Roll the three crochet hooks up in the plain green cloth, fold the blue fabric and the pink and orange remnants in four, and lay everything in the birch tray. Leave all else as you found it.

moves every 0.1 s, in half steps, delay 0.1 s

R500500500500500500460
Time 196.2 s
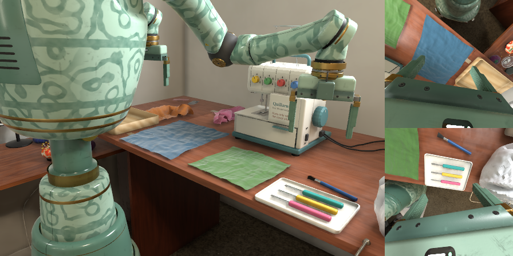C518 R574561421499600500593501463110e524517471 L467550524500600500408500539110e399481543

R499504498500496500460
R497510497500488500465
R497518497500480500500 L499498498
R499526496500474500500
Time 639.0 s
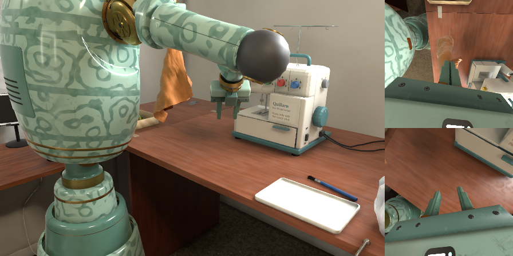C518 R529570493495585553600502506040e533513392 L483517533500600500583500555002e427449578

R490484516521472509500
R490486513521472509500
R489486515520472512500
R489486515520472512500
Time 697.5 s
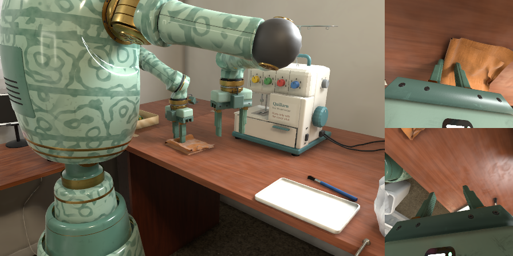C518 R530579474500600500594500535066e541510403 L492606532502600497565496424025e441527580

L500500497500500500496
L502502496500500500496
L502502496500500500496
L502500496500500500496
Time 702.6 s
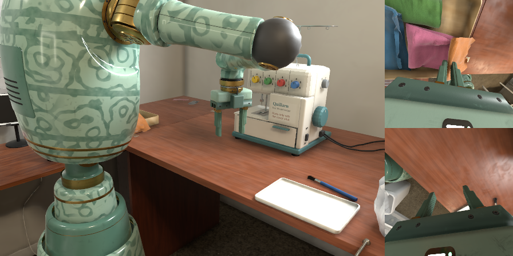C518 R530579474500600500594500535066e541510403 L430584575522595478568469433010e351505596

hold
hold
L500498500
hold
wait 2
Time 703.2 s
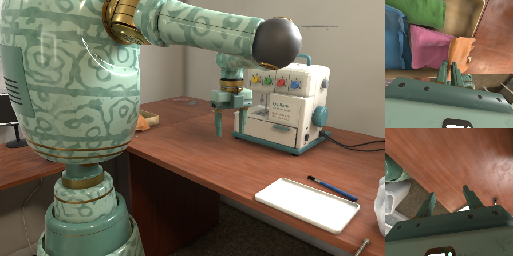C518 R530579474500600500594500535066e541510403 L429584575522595479568470433010e351504595

hold
L494500505
L486502514
L478504521
L472504526
L471504527
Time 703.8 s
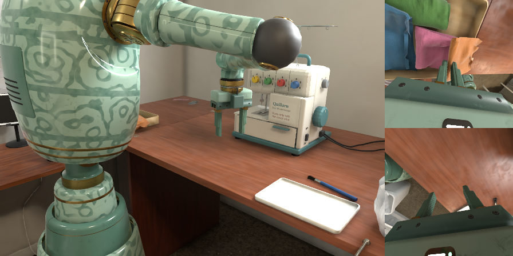C518 R530579474500600500594500535066e541510403 L426585578522595478568469433010e347503593

L472506529
L472510529
L472514526
L475520524
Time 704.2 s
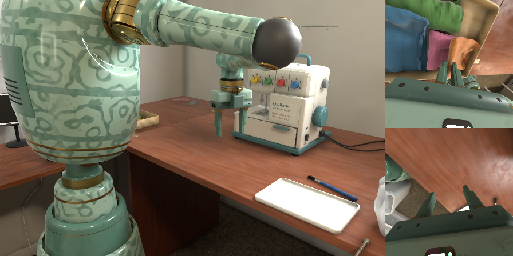C518 R530579474500600500594500535066e541510403 L421586584522595478568469433010e344502591

L478526521501498502500
L486532514504498505500
L491534508508500506500
L495530504508500506500
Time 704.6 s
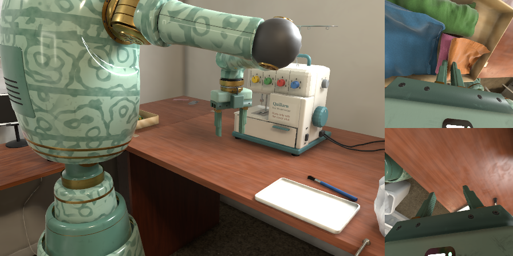C518 R530579474500600500594500535066e541510403 L416593588520596480569472433010e344503591

L498520501
L498510501503500503500
hold
hold
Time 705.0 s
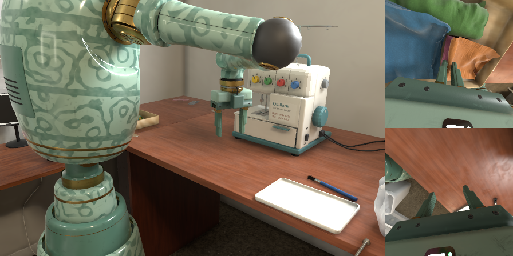C518 R530579474500600500594500535066e541510403 L416597589517597483570476432010e346504592

hold
hold
L499500498
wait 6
L500502500501500502518
L500504500503500503500
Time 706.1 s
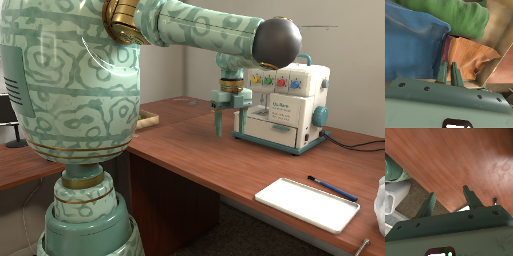C518 R530579474500600500594500535066e541510403 L416597589517597484570476432010e346504592

L495498504508500509500
L492488506513500512500
L492482506513500512500
L494480505508500509500
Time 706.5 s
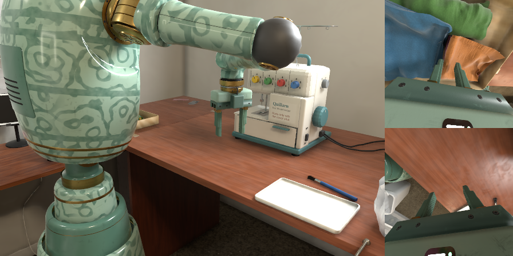C518 R530579474500600500594500535066e541510403 L415596590510599490571486431028e347504593

L497478505504500505500
L500478503
L501478502
L501478502
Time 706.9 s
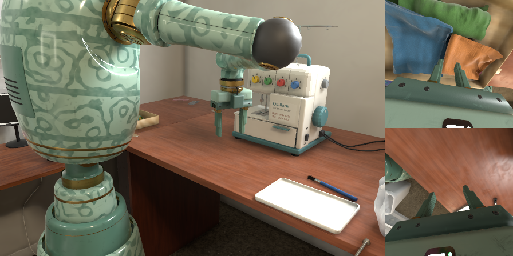C518 R530579474500600500594500535066e541510403 L414591591507599493571490431028e346503592

L504478502501498502500
L507480502501496502500
L508480501503494503500
L508482501503492503500
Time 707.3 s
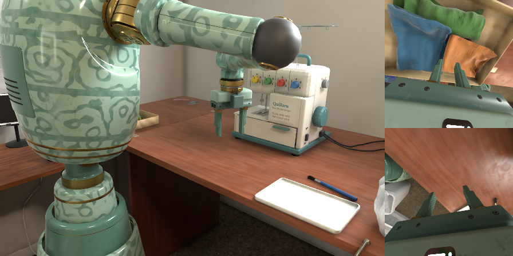C518 R530579474500600500594500535066e541510403 L415587591507600494573491432028e346502592

L511482501503492503500
L511482501503494503500
L511480501503494503500
L511480501503492503500
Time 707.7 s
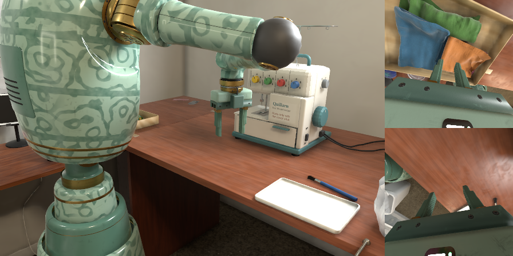C518 R530579474500600500594500535066e541510403 L418583591505600496576494436028e347503593

L511482501504492505500
L510482502504492505500
L510482502503492503500
L508482501503494503500
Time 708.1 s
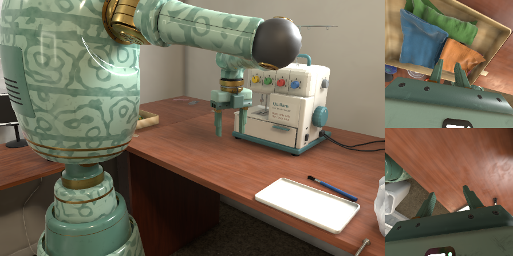C518 R530579474500600500594500535066e541510403 L420579592502600499580498440028e350503595

L507484499501496504500
L507488499501496502500
hold
hold
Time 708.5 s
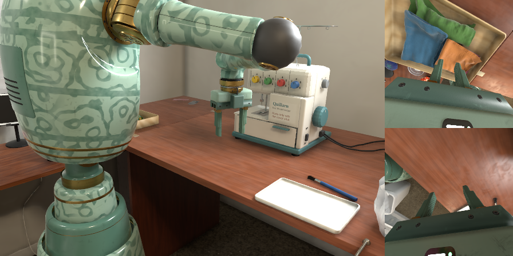C518 R530579474500600500594500535066e541510403 L422576592500600500582500443028e351503596

hold
hold
L511492488498506501540e515496508
L526482475500514500540e529496515
L541472462500520500540e541494523
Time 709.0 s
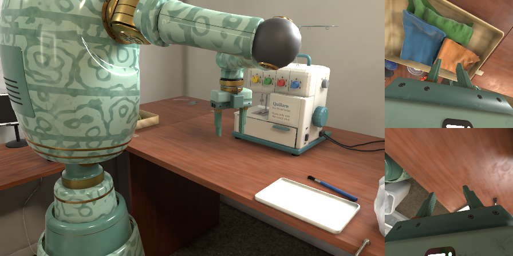C518 R530579474500600500594500535066e541510403 L424574589500600500580500439067e354502597

L548466451500524500540
L554464449500528500533
L554470446500528500500
L556476445500528500500
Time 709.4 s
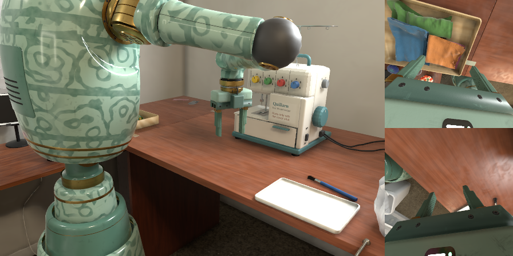C518 R530579474500600500594500535066e541510403 L435568579500600500566500425109e368501603

L557480441500526500500
L557486441498526501500
L557488441497526500500
L556488442499526498500
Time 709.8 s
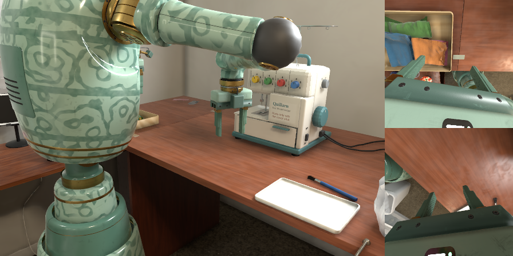C518 R530579474500600500594500535066e541510403 L448564566499600500550500413109e389501607

L556488442499524498500
L557490441499524498500
L556490442499524498500
L542492454500520500500
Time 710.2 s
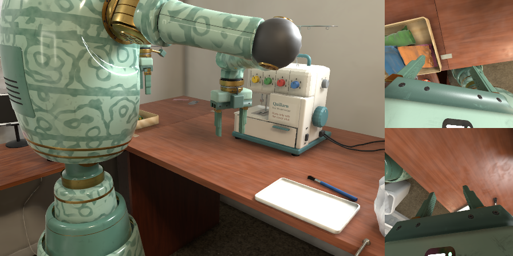C518 R530579474500600500594500535066e541510403 L460562553500600500533500406109e409500605

L528494468500514500500
L515496484499508498500
hold
hold
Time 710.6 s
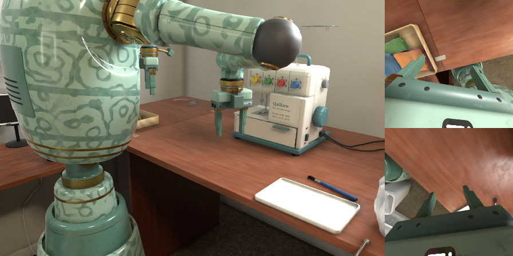C518 R530579474500600500594500535066e541510403 L464561549500600500527500404109e416500603

hold
hold
hold
hold
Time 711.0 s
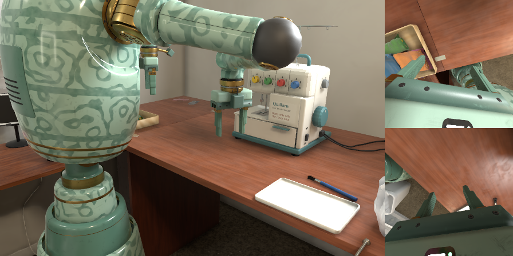C518 R530579474500600500594500535066e541510403 L464561549500600500527500404109e415500603

hold
hold
hold
hold
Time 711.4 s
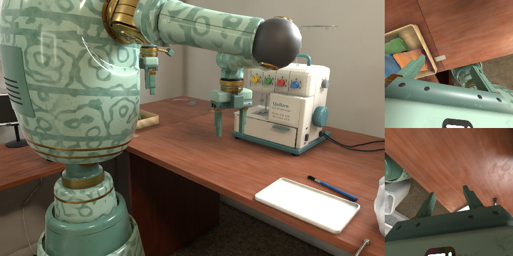C518 R530579474500600500594500535066e541510403 L464561549500600500527500404109e415500603

done
